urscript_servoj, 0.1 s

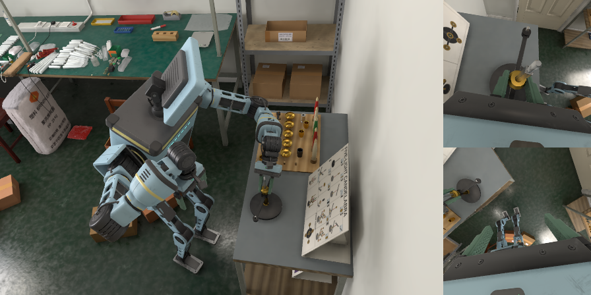R joints 142 51 -83 110 -60 111 -108, 390 -246 413, 0 0 -100, -10 -99 0, 110. L joints 81 34 -62 100 -98 66 155, 519 49 133, 10 -63 -77, -98 -17 1, 33. Torso joints 444. Base. Camera 950 -772 1445, -41 54 -73, 86 49 -12
servoj([2.4784, 0.8946, -1.4450, 1.9254, -1.0521, 1.9303, -1.8922]) # right
rq_move(0) # right
servoj([1.4076, 0.5938, -1.0799, 1.7384, -1.7102, 1.1580, 2.7020]) # left
rq_move(179) # left
set_torso([0.444])
set_base([0.000, 0.000, 0.0000])

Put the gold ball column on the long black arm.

servoj([1.4035, 0.5930, -1.0812, 1.7355, -1.7134, 1.1545, 2.6980]) # left
rq_move(200) # left
